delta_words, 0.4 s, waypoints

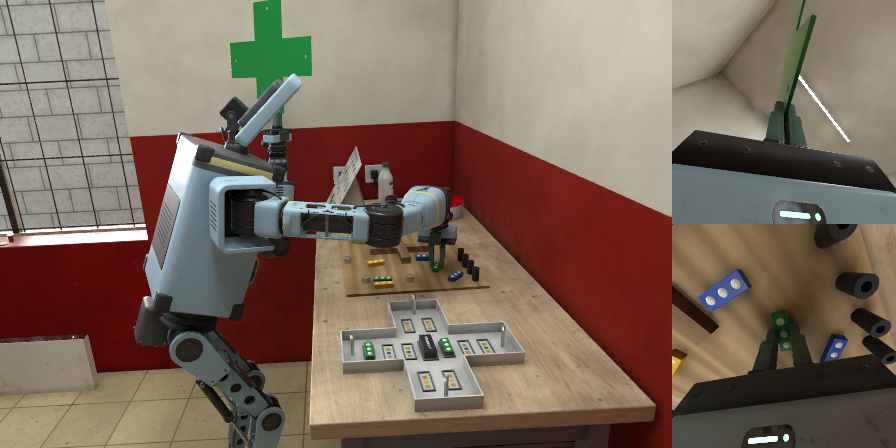R 283 606 1383, 0 100 -1, 93 0 -36, 19. L -227 158 1843, 5 -100 6, -57 -8 -82, 4. Base. Camera 635, -1 32 95, 100 5 0

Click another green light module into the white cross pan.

R up 60 near 10 tipaway 0 close 19 L up 1 near 1 tipaway 0 close 4 B500500500
